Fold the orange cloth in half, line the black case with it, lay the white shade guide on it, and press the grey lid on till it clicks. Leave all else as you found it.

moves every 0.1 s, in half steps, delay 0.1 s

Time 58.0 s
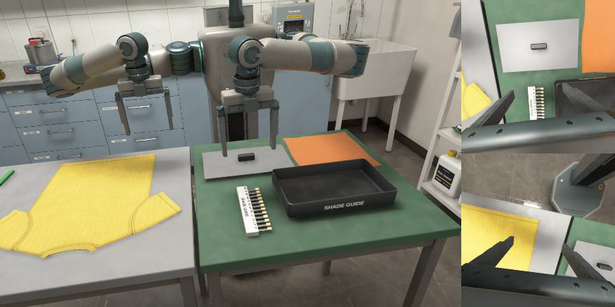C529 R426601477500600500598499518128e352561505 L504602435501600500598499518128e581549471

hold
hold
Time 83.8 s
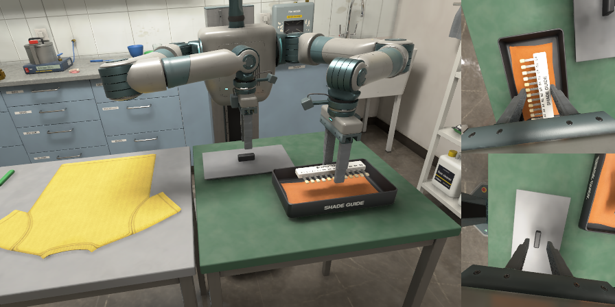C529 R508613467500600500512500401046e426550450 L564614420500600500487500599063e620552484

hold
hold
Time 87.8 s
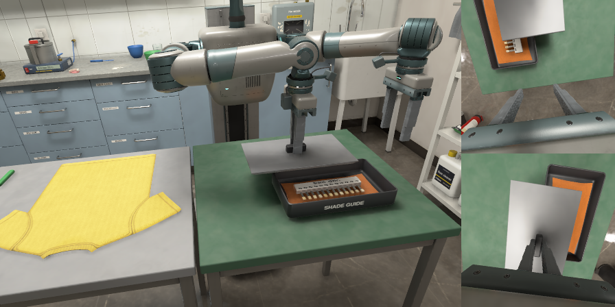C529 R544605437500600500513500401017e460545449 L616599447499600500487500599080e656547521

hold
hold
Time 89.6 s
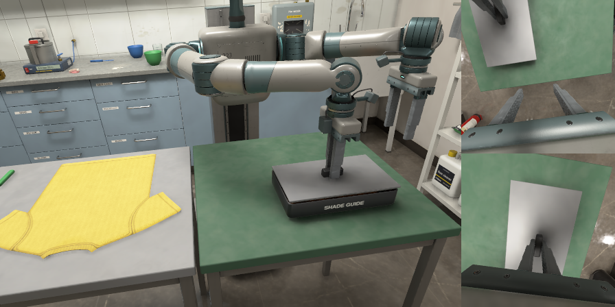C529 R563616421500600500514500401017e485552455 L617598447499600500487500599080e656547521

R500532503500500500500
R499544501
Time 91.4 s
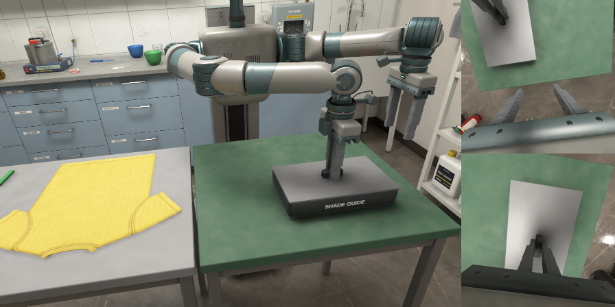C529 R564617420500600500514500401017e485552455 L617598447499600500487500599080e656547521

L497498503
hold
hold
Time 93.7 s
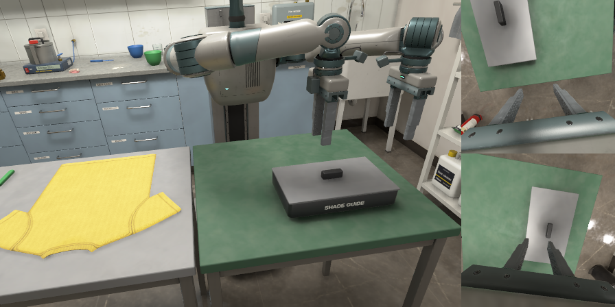C529 R556592429500600500514500401050e476538454 L617598447499600500487500599080e656547521

R496498501
hold
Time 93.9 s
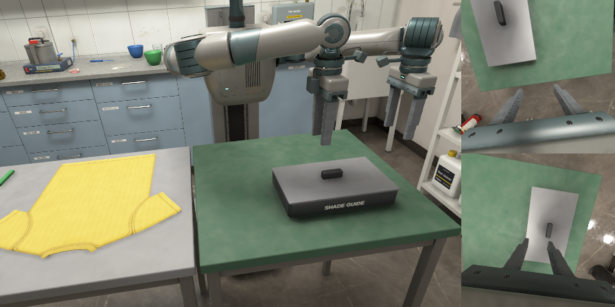C529 R556592429500600500514500401050e475538454 L617598447499600500487500599080e656547521

hold
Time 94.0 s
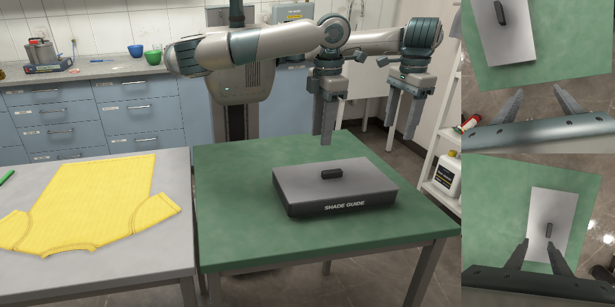C529 R556592429500600500514500401050e475538454 L617598447499600500487500599080e656547521

hold
hold
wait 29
done
